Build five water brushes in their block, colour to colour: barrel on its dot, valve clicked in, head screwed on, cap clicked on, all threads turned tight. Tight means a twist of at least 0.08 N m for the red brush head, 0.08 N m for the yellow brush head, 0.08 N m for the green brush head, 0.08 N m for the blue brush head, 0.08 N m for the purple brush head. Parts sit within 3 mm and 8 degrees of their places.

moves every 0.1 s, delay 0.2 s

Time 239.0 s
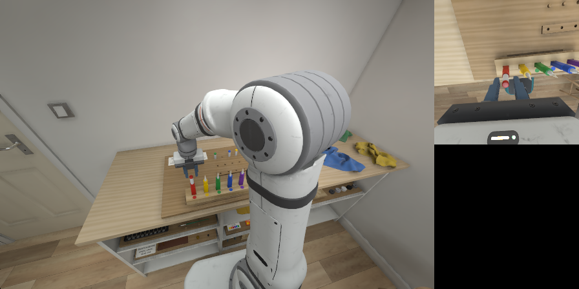C538 R472624352500600500598500521030e518520284

R518502555500511500500
R521506554500511500500
R524509553500511499500
R528511551501511499500
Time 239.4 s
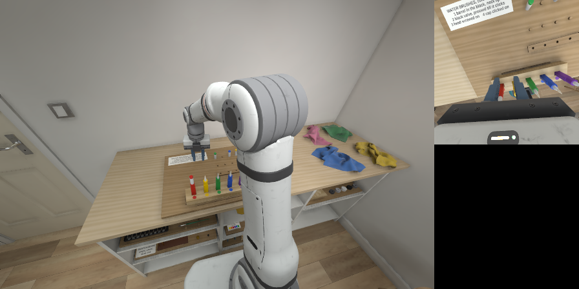C538 R477621372500600500600501508030e515523296

R531513549501510500500
R534513547501510500500
R536514544500510500500
R538515542500510500500
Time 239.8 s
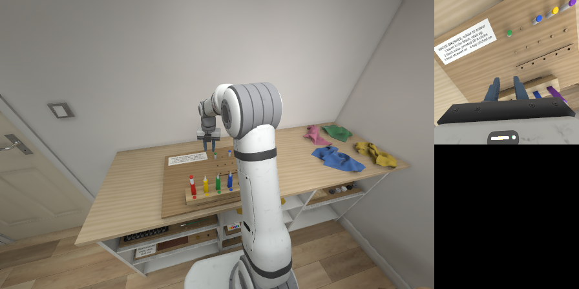C538 R489626394500600500600500492030e515530313

R541517539501510500500
R543518536501510499500
R544519533501509499500
R544522530501509500500
